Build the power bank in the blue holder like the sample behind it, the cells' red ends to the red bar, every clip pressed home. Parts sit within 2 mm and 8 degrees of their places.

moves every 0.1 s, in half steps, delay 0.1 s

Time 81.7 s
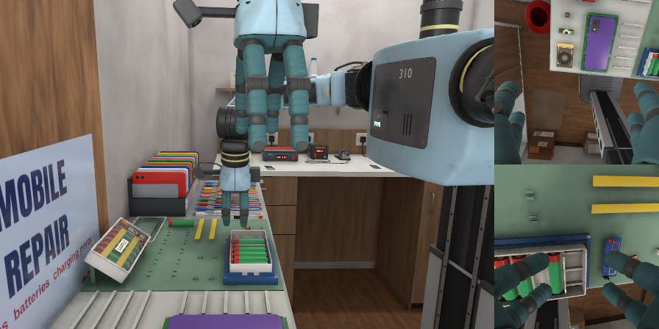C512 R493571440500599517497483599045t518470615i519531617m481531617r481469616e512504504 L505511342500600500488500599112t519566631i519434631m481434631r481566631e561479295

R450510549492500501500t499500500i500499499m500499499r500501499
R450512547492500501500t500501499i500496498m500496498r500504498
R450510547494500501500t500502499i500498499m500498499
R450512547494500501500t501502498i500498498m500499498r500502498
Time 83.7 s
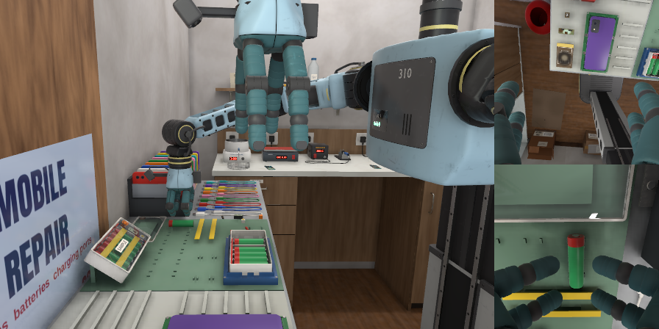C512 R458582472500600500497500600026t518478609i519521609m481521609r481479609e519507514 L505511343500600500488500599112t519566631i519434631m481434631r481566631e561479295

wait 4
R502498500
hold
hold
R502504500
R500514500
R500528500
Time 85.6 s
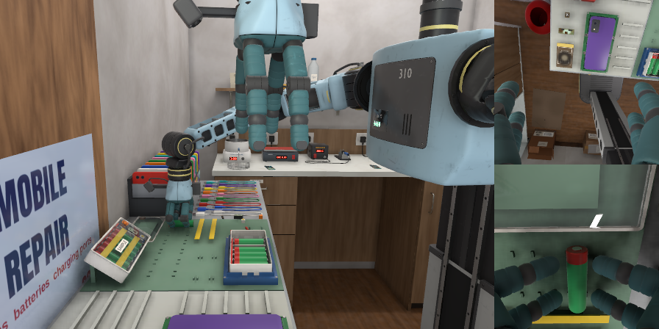C512 R458590472500600500498500600025t518479609i519520609m481521609r481479609e519510512 L505511343500600500488500599112t519566631i519434631m481434631r481566631e561479295

Rt500505500i500495500m500495500r500505500
Rt500505500i500495500m500495500r500505500
Rt500505500i500495500m500495500r500505500
Rt500503500i500497500m500495500r500505500
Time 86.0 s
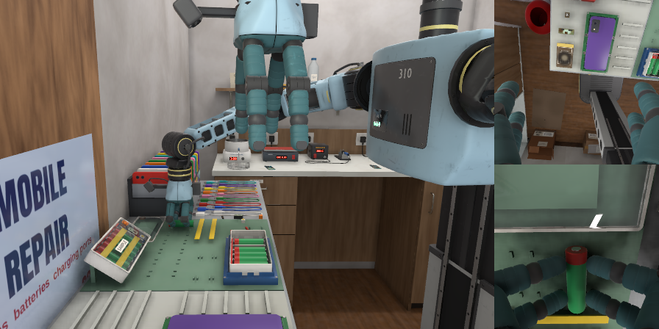C512 R458590472500600500498500600014t518485609i519515609m481515609r481484609e519510512 L505511343500600500488500599112t519566631i519434631m481434631r481566631e561479295

Rt500501498i500498498m500498498r500502498
Rt500503497i500495496m500495496r500504496
Rt500505496i500492494m500492494r500507494
hold
Rm500493495
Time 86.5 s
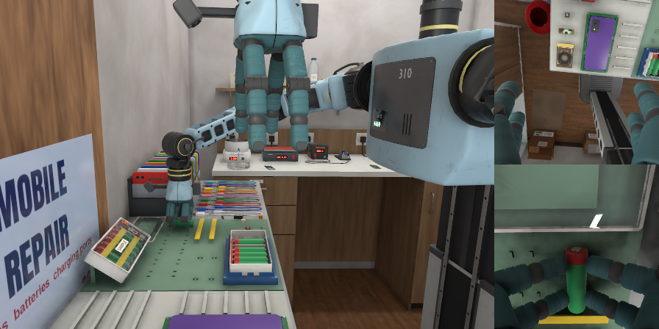C512 R458590472500600500498500600011t518486608i519514608m481513608r481486608e519510512 L505511343500600500488500599112t519566631i519434631m481434631r481566631e561479295

hold
hold
R502486500e496486499
R506470497e498484502
R516444486e501474510
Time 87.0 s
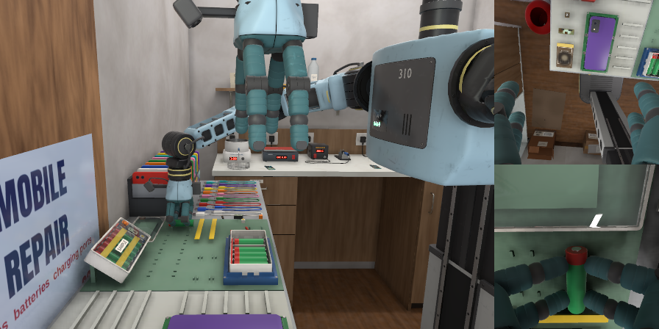C512 R458588472500600500497500600011t518486608i519514608m481513608r481486608e518509513 L505511343500600500488500599112t519566631i519434631m481434631r481566631e561479295

R532430471
R557438446500500502500
R580458424501500504500
R594478410499500504500
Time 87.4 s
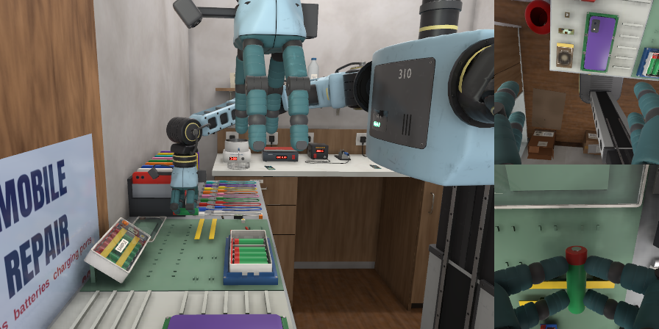C512 R463579466499600500498500600011t518486608i519514608m481513608r481486608e520506515 L505511343500600500488500599112t519566631i519434631m481434631r481566631e561479295

R602490403499500504500
R604496403499500504500
R603498401
R603498401499500504500
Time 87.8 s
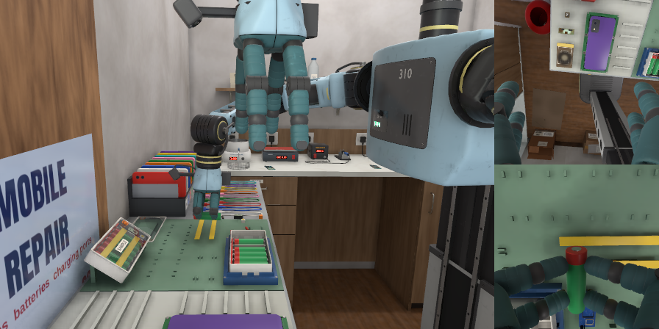C512 R481577448495600500498500600011t518486608i519514608m481513608r481486608e519506514 L505511343500600500488500599112t519566631i519434631m481434631r481566631e560479295

R604498403
R598498408499500504500
R589500417e470512444
R564510439498500502500e478512455
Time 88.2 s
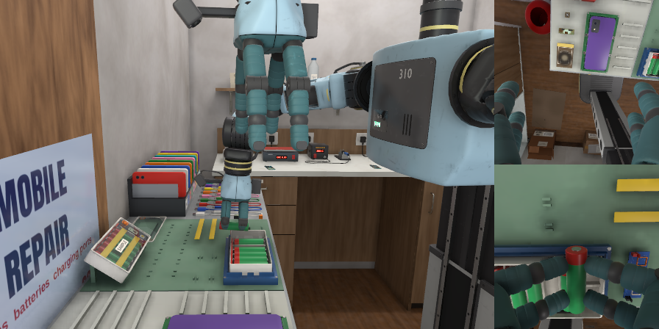C512 R495577434493600500498500600011t518486608i519514608m481513608r481486608e516507509 L505511343500600500488500599112t519566631i519434631m481434631r481566631e560479295

R541518464e485508466
R520518485e494506485
Re497502494
hold
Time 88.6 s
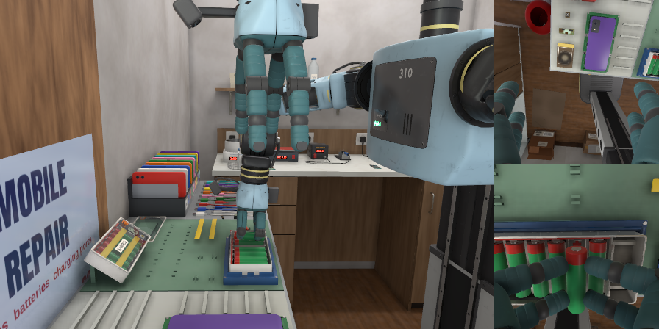C512 R502580428492600500498500600011t518486608i519514608m481513608r481486608e512509503 L505511342500600500488500599112t519566631i519434631m481434631r481566631e560478295

hold
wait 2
R500504502500500502500
R500508502
R500514502501498504500
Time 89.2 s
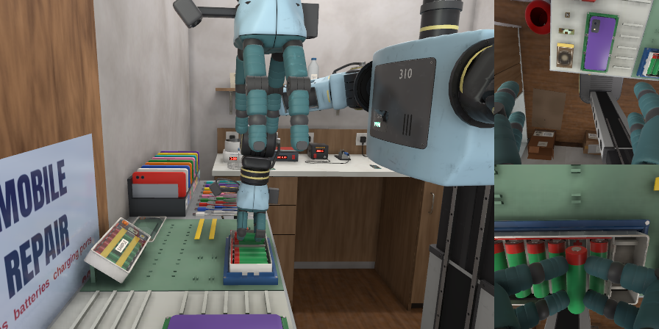C512 R502580428492600499498500600011t518486608i519514608m481513608r481486608e512509502 L505511342500600500488500599112t519566631i519434631m481434631r481566631e560479295

R502514502
R505510503
hold
R504502501499500496500
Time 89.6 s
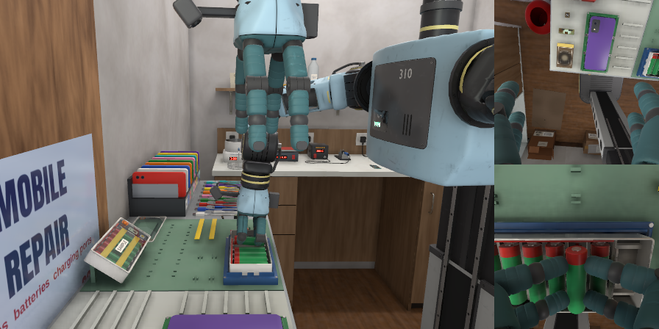C512 R502582428491600500497500600011t518486608i519514608m481513608r481486608e512510502 L505511342500600500488500599112t519566631i519434631m481434631r481566631e560479295

R502502500501500492500
R502502500501500490500
R500502500501500490500
hold
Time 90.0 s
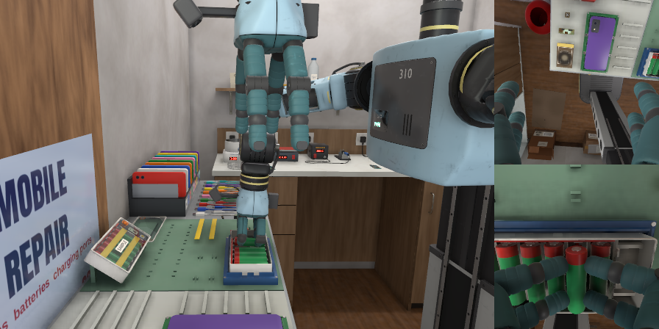C512 R502583428494600500497500600011t518486608i519514608m481513608r481486608e512510502 L505511343500600500488500599112t519566631i519434631m481434631r481566631e560479295

R502500502499500496500t500503499i500495497m500495497r500505497
Rt500501499i500498499m500498499r500502499
Rt500499500i500501500m500501500r500499500
Rt500497500i500503500m500503500r500497500
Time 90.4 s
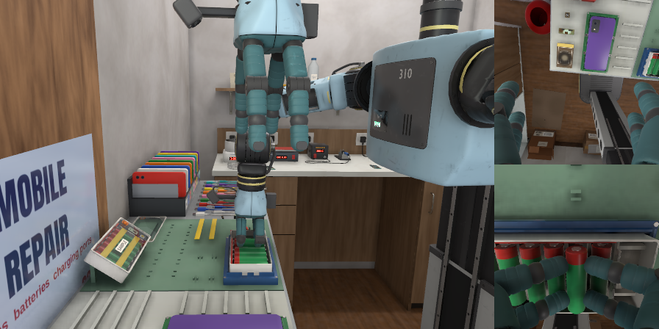C512 R502583428497600500497500600012t518486609i519514609m481514608r481486608e512511502 L505511342500600500488500599112t519566631i519434631m481434631r481566631e560479295

Rt500497500i500503500m500503500r500497500
Rr500497500
hold
Rm500501500
Rm500501500r500498501
